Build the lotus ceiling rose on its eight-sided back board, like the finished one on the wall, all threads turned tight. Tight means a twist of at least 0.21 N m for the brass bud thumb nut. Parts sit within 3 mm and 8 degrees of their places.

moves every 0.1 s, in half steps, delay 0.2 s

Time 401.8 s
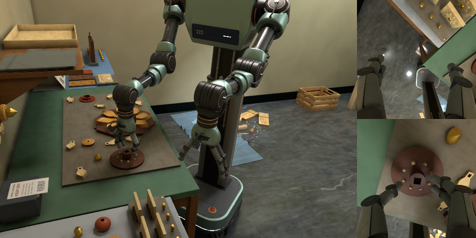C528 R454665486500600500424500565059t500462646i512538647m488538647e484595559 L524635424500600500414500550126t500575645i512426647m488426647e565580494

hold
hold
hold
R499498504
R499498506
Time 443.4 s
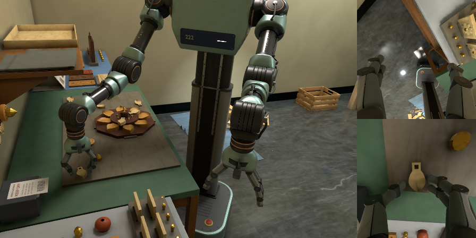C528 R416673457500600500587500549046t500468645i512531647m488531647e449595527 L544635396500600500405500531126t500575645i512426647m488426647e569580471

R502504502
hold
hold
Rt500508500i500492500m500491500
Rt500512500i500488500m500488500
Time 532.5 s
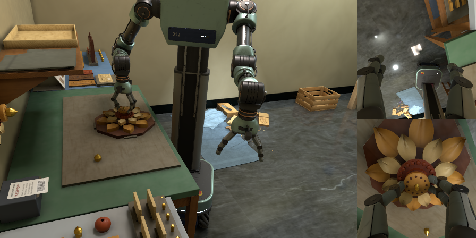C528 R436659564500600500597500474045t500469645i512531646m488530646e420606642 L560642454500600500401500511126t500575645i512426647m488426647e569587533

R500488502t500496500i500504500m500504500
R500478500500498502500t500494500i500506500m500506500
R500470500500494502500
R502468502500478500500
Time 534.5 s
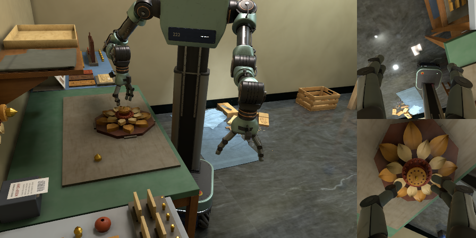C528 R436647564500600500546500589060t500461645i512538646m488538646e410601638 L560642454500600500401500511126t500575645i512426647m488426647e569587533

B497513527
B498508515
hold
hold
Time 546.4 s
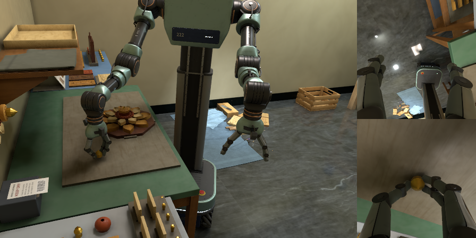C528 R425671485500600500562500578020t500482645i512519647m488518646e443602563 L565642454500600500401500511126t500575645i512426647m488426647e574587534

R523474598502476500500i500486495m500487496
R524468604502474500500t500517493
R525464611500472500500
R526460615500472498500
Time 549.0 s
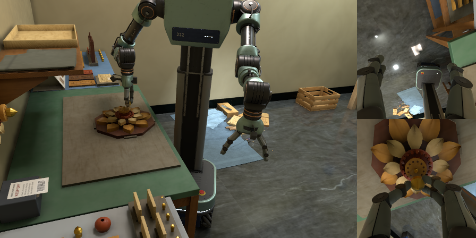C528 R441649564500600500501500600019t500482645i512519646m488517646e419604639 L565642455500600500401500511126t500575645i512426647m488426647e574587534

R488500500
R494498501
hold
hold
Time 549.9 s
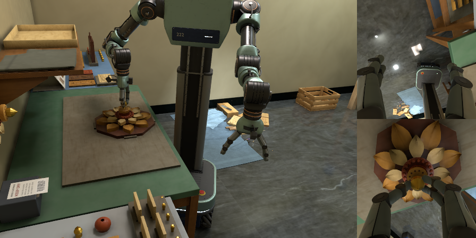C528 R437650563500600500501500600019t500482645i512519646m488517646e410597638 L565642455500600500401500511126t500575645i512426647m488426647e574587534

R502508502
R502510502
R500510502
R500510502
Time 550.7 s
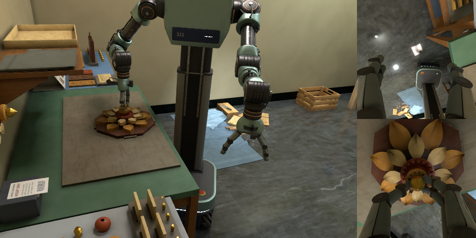C528 R437654563499600500500500600019t500482645i512519646m488517646e415601639 L565642455500600500401500511126t500575645i512426647m488426647e574587534

R502498502
hold
hold
R500498500498532500500
R500498502498568500500
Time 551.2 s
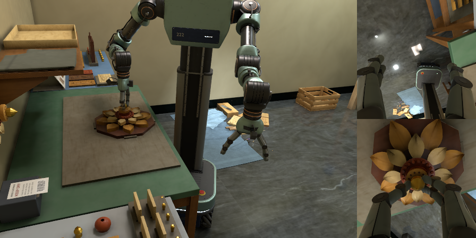C528 R437653563499600500501500600019t500482645i512519646m488517646e414600639 L565642455500600500401500511126t500575645i512426647m488426647e574587534

R500498502498594500500
R500498502500606500500
R502498502500612500500
R502498502498612500500
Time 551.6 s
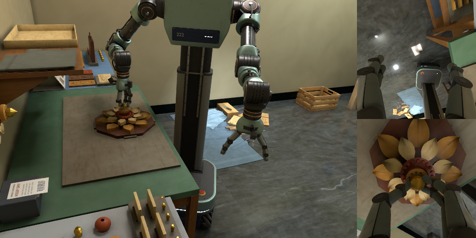C528 R436653563500600499543501590019t500482645i512519646m488517646e413600639 L565642455500600500401500511126t500575645i512426647m488426647e574587534

R501498504498612500500
R503498505498614500500
R504498503498614500500
R504498503498614500500
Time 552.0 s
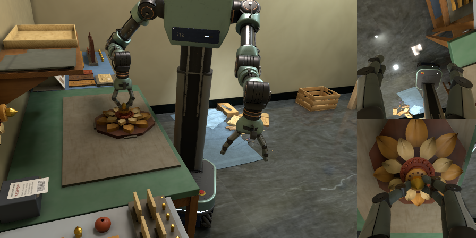C528 R436653563499600499596501528019t500482645i512518646m488517646e413599639 L565642455500600500401500511126t500575645i512426647m488426647e574587534

R504498503498614498500
R506498503498612498500
R506498503500614500500
R506498503500616500500
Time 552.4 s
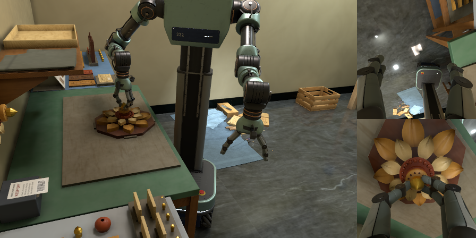C528 R436654564499600499585500447019t500481646i512518646m488516646e412598640 L565642455500600500401500511126t500575645i512426647m488426647e574587534

R506498501498616500500
R506496501498616500500
R506496501498614498500
R506498499498614498500
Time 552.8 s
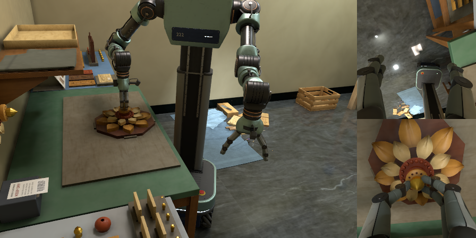C528 R436654564499600500516500401019t500481646i512518646m488516646e413599640 L564642455500600500401500511126t500575645i512426647m488426647e574587534

R506498499498616500500
R506496499498616500500
R506496497498616500500
R505498497498614500500
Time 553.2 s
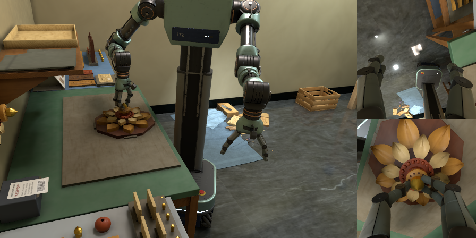C528 R436654564499600500437500423019t500481645i512518646m488516646e413599640 L565642455500600500401500511126t500575645i512426647m488426647e574587534

R505496497498614500500
R505496497498612500500
R503496496498616500500
R503496496498612500500
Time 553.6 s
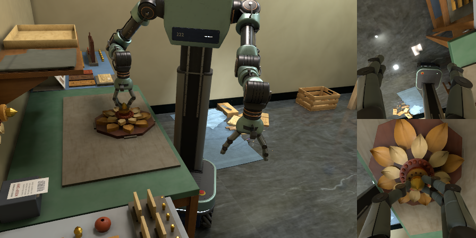C528 R437654564500600500400500497019t500482645i512518646m488517646e414600640 L565642455500600500401500511126t500575645i512426647m488426647e574587534

R502496498498598500500
R500496498498580500500
R500496498498550500500
hold
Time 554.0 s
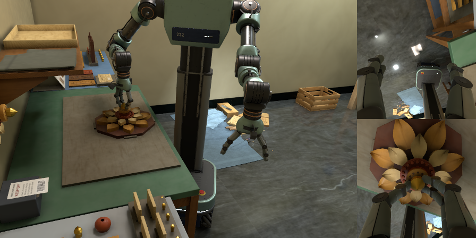C528 R437654564500600500429500570019t500482645i512519646m488517646e414600640 L565642455500600500401500511126t500575645i512426647m488426647e574587534

R502496500500502502500
hold
hold
R502498500498498500500t500513495i500490496m500490496
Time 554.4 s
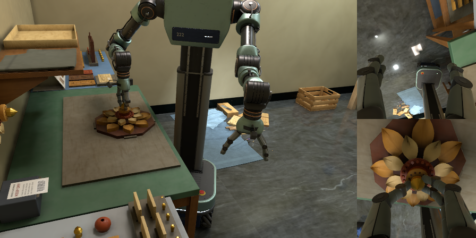C528 R437654563500600500446500584019t500482645i512519646m488517646e414600640 L565642455500600500401500511126t500575645i512426647m488426647e574587534

R502498500498492500500t500504499i500496499m500497499
R500498500500464500500t500499500i500501500m500501500
R500498500500432500500t500498500i500502500m500502500
R500500500500406500500t500497500i500503500m500503500
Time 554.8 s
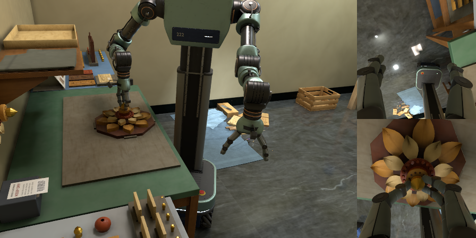C528 R437654563499600499444500583020t500482646i512519646m488517646e415600640 L565642455500600500401500511126t500575645i512426647m488426647e574587534

R500500502500390500500t500496500i500503500m500504500
R500500502500384502500i500503500
R500498502500382502500i500501500
R501498504502384500500t500498500m500501500
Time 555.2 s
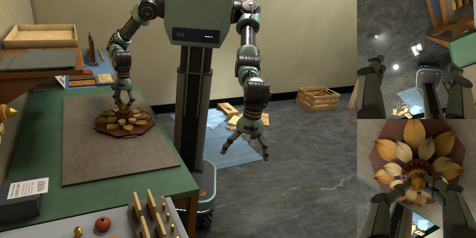C528 R437654563500600499406500534027t500478646i512523647m488521647e414600640 L565642455500600500401500511126t500575645i512426647m488426647e574587534

R501498504502384500500
R502498502500384500500
R500498502500384500500
R500498502500382502500
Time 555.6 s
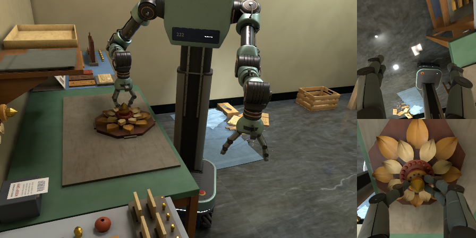C528 R437654563500600500414500449031t500476646i512524647m488523647e414600640 L565642455500600500401500511126t500575645i512426647m488426647e574587534

R500498502500384502500
R500498502502384500500
R500498502502384500500
R500498502500384500500
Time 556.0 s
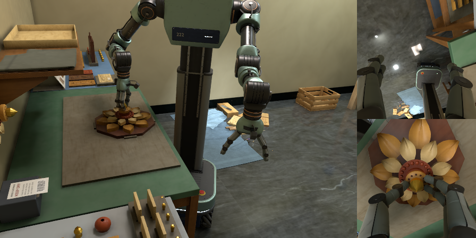C528 R437654563499600499483499401031t500475646i512524647m488523647e414600640 L565642455500600500401500511126t500575645i512426647m488426647e574587534

R500498502500384502500
R500498502500382502500
R502498500500384500500
R500498500502384500500
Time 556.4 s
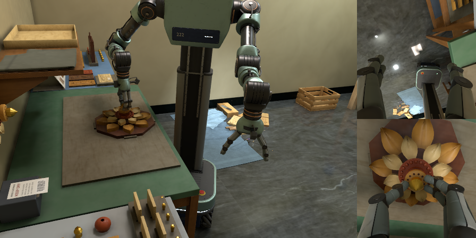C528 R436654564499600500565500424031t500475646i512524647m488523647e413599640 L565642455500600500401500511126t500575645i512426647m488426647e574587534

R500498500502382502500
R502498502500382500500
R502498502500382500500
R500498502500384502500
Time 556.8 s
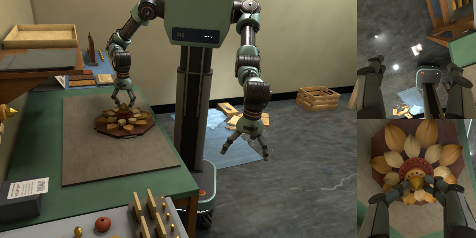C528 R436654563499600500600501500031t500475646i512524647m488523647e414600639 L565642455500600500401500511126t500575645i512426647m488426647e574587534

R502498500500384502500
R502498500502384500500
R502498502502386500500
R502498502500398500500
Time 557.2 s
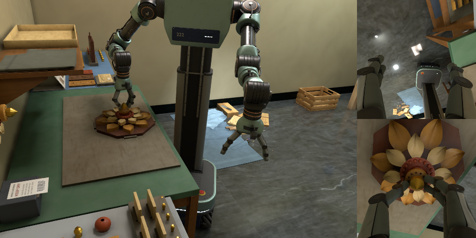C528 R436654563499600499572501569031t500475646i512524647m488523647e414600640 L565642455500600500401500511126t500575645i512426647m488426647e574587534

R502498502500416500500
R502498502500450502500
hold
R502498502500498500500
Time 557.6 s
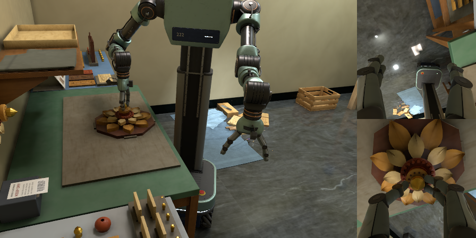C528 R437654563500600500495500600031t500475646i512524647m488523647e414600639 L565642455500600500401500511126t500575645i512426647m488426647e574587534

hold
hold
Rt500505500i500496500m500495500
R500498502500508500500t500506500i500495500
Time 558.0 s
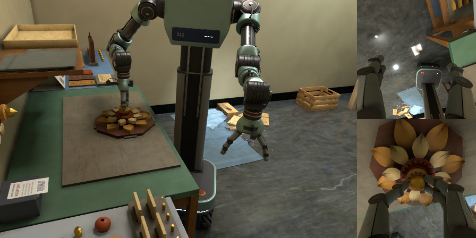C528 R437654563499600500487500599031t500475646i512524647m488523647e414600639 L565642455500600500401500511126t500575645i512426647m488426647e574587534

R500498502500536500500t500506500i500495500m500495500
R502498502498568500500t500506500i500499500m500494500
R502498502498592500500t500504498i500497499m500497499
R500498502500608500500t500510496i500492497m500493497
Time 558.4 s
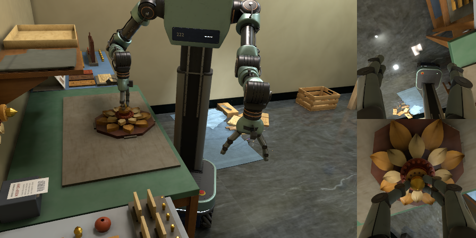C528 R437654563500600500506500600023t500480646i512521647m488519647e414600639 L565642455500600500401500511126t500575645i512426647m488426647e574587534

R500498502500614500500t500516493i500488496m500489496
R499498504498616500500t500513495i500491497m500492497
R501498504498616500500i500490497m500492497
R501496504500618498500t500514495m500491497
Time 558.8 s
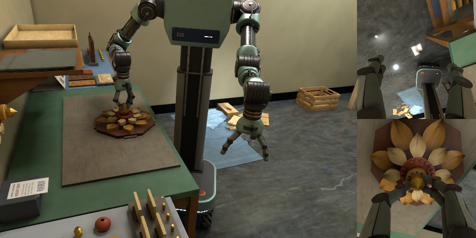C528 R436654563499600500576501565020t500481645i512519646m488517646e414600639 L565642454500600500401500511126t500575645i512426647m488426647e574587534

R503496505500616498500t500515494i500489497m500490497
R503496505498616500500t500517493i500488496m500489496
R505496505498618500500t500518493i500487496
R505496505498616500500t500518492
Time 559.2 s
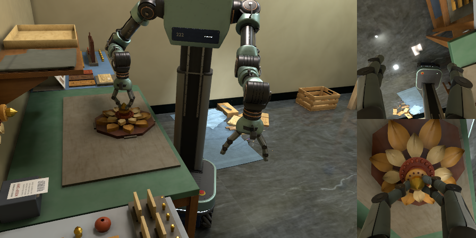C528 R436654563500600500599500484020t500481645i512519646m488516646e413599639 L564642455500600500401500511126t500575645i512426647m488426647e574587534

R506496503498618500500i500488496
R508496503498616498500
R508496501498616498500
R508496501498616498500
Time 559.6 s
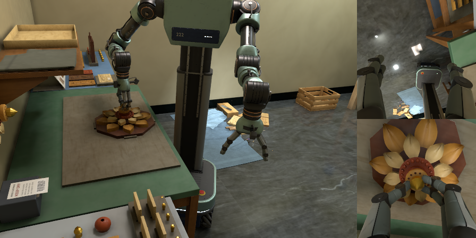C528 R436654564499600500551500414019t500481645i512519646m488516646e413599640 L564642455500600500401500511126t500575645i512426647m488426647e574587534

R508496499498618500500
R508496499498616500500
R508496497498618500500
R506496497498618498500
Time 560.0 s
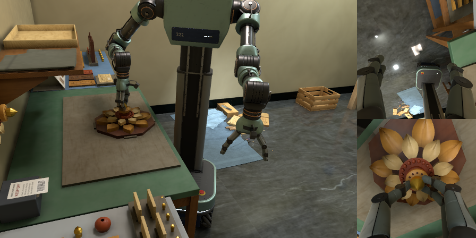C528 R436654564499600500479500402019t500481645i512519646m488516646e413599640 L564642455500600500401500511126t500575645i512426647m488426647e574587534

R506496497498616498500
R505496495498618500500
R505496495498618502500
R503496494498618502500
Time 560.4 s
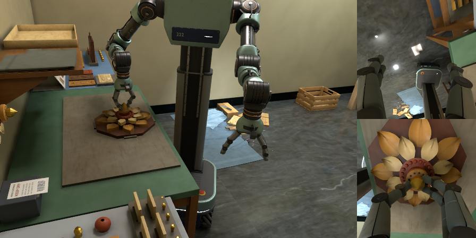C528 R437654564500600500412500453019t500482645i512519646m488517646e414600640 L565642455500600500401500511126t500575645i512426647m488426647e574587534

R503494494496618499500
R501496496496614499500
R501496496498602500500
R501494496498584500500
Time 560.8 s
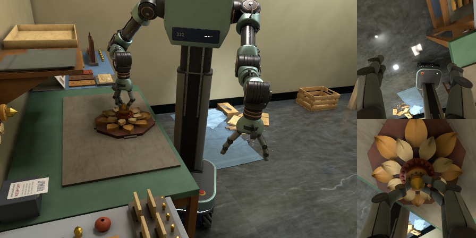C528 R437654564499600500412500548020t500482645i512519647m488517646e415601640 L565642455500600500401500511126t500575645i512426647m488426647e574587534

R500494498498550500500
R500496498498518500500
hold
hold
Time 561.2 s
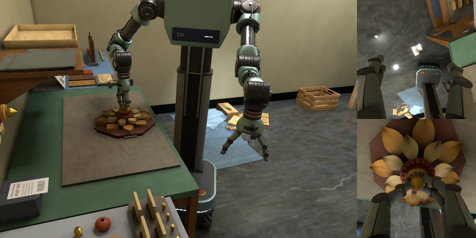C528 R437654563500600500446500584020t500482645i512519647m488517646e415601640 L565642455500600500401500511126t500575645i512426647m488426647e574587534

Rt500513496i500489497m500491497
R500496500500490500500t500504499i500496499m500497499
R500496500500462500500t500499500i500501500m500501500
R500498500500432502500t500498500i500502500m500502500
R500498500500406502500t500497500i500503500m500503500
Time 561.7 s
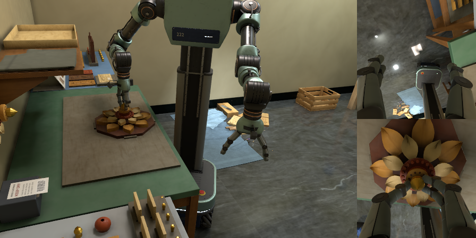C528 R437654564500600500445500583020t500481645i512520647m488517646e415601640 L565642455500600500401500511126t500575645i512426647m488426647e574587534

R502498500500388500500t500497500i500503500m500503500
R500498502500384500500
R500498502500384500500i500501499m500501499
R502498502500382500500m500502500
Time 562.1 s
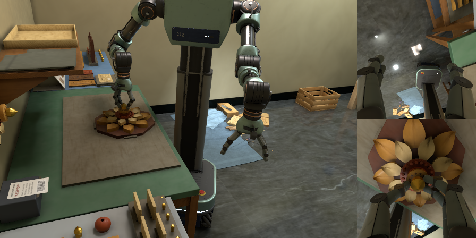C528 R437654563499600500406499533027t500478646i512523647m488521647e415601640 L565642455500600500401500511126t500575645i512426647m488426647e574587534

R502498502500384500500t500499500
R501498504502382502500m500501500
R499498504502384502500t500499500
R502498502500384500500
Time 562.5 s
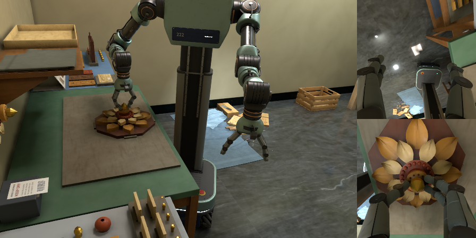C528 R437654563500600499414499449030t500477646i512524646m488523647e414600640 L565642455500600500401500511126t500575645i512426647m488426647e574587534

R500498502500384500500
R500498502502384500500
R500498502502382500500
R500498502500382500500
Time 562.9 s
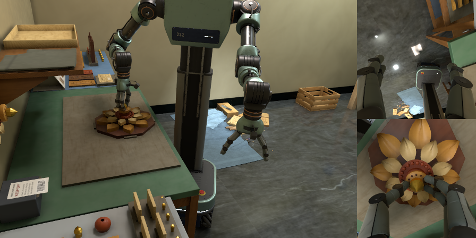C528 R437654564500600499483499401031t500476646i512524646m488523646e414600640 L565642455500600500401500511126t500575645i512426647m488426647e574587534

R500498502500382500500
R500498500500384502500
R500498500500384502500
R500498500500384500500
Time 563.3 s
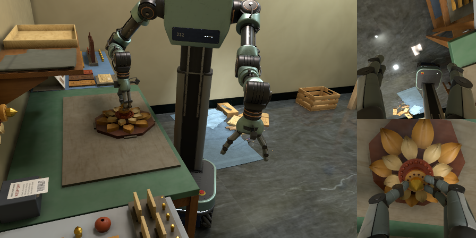C528 R437654564500600500564500424031t500476646i512524646m488523646e413599640 L565642455500600500401500511126t500575645i512426647m488426647e574587534

R502498502502382500500
R502498502502382502500
R502498500500384502500
R502498500500384500500
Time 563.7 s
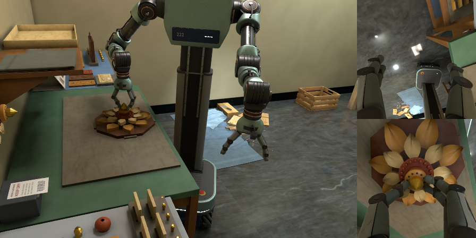C528 R436654563500600500600500501031t500476646i512524646m488523646e414600640 L565642455500600500401500511126t500575645i512426647m488426647e574587534

R502498502502384500500
R500498502500384500500
R502498502500386500500
R502498502500400502500
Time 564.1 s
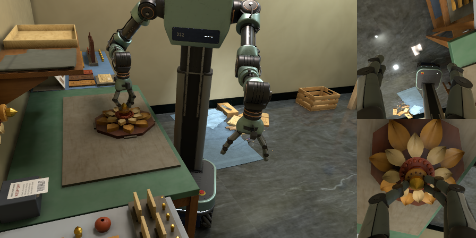C528 R437654563500600500564501577031t500476646i512524646m488523646e414600640 L565642455500600500401500511126t500575645i512426647m488426647e574587534

R502498500500416502500
R502498502500450500500
R502498502500482500500
hold
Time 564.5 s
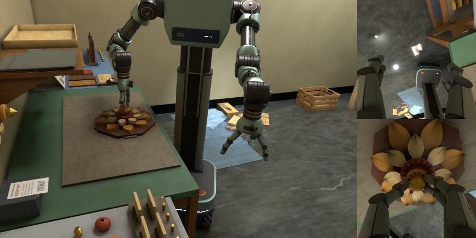C528 R437654563499600499495501600031t500476646i512524646m488523646e415600640 L565642455500600500401500511126t500575645i512426647m488426647e574587534

hold
R502498502500502500500t500505500i500497500m500496500
R502498502500508500500i500490500
R500498502500536500500t500505500m500496500
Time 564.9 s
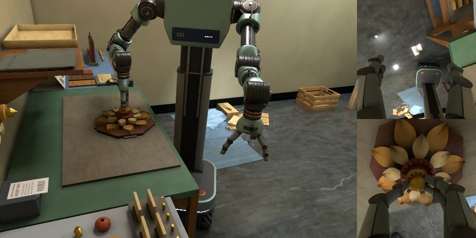C528 R437654563499600499487501599031t500476646i512524646m488523646e415600640 L565642455500600500401500511126t500575645i512426647m488426647e574587534

R500498502500568500500t500505500i500501500m500496500
R500498500498594500500t500501500m500496501
R500498502498610500500m500496500
R499498504500616500500t500505498i500494499m500498499
